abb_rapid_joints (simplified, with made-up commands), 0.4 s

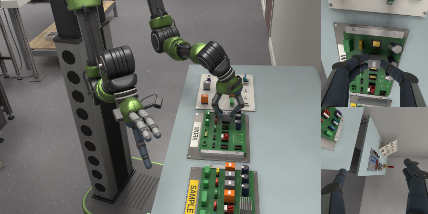R joints 44 6 129 1 -109 -1, 459 -583 257, 67 -62 -41, 30 -28 91, 126, tips 0 -75 146, 12 74 147, -12 74 147. L joints -40 20 85 -28 -82 -128, 524 -98 58, -5 -3 -100, 97 22 -6, 23, tips 0 20 144, 12 -20 146, -12 -20 146. Torso joints 693. Base. Camera 775 -1138 787, -37 75 -54, 91 40 -8
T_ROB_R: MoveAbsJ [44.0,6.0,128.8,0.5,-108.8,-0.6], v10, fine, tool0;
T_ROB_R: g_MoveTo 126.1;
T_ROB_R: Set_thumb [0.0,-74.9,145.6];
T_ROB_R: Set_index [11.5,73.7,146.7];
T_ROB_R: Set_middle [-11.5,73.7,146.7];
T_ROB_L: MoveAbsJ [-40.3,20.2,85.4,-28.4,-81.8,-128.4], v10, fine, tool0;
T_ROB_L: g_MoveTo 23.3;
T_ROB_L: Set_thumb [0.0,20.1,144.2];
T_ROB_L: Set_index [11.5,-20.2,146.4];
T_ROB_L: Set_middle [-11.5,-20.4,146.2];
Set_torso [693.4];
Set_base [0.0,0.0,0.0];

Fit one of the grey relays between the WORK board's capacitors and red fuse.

T_ROB_R: MoveAbsJ [44.0,6.0,128.8,0.6,-108.7,-0.6], v10, fine, tool0;
T_ROB_R: Set_index [11.5,73.6,146.8];
T_ROB_R: Set_middle [-11.5,73.6,146.8];
T_ROB_L: MoveAbsJ [-40.3,20.0,86.3,-28.5,-82.7,-128.8], v10, fine, tool0;
T_ROB_L: g_MoveTo 24.5;
T_ROB_L: Set_thumb [0.0,20.5,144.0];
T_ROB_L: Set_index [11.5,-20.9,146.3];
T_ROB_L: Set_middle [-11.5,-20.9,146.0];
